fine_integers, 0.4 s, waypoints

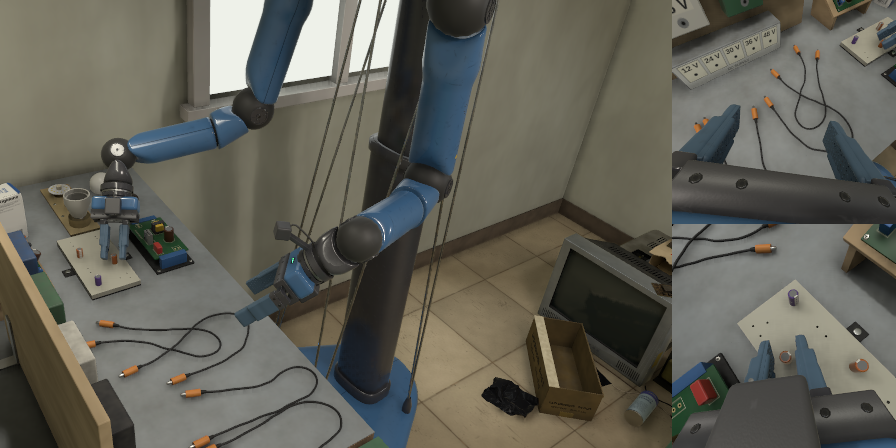R 535 -217 40, 40 58 -71, 82 -58 -1, 27. L 481 198 170, 59 -49 -64, -72 -68 -13, 94. Base. Camera 1019 887 901, -61 -58 -54, -73 67 11
53532,-21735,3989,-23219,-12012,-9535,2697,48090,19779,16976,24115,-11261,12010,9400,0,0,0

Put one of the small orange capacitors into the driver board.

53481,-21731,3653,-23240,-12043,-9542,2697,48084,19775,16978,24113,-11261,12012,9400,-7,0,0
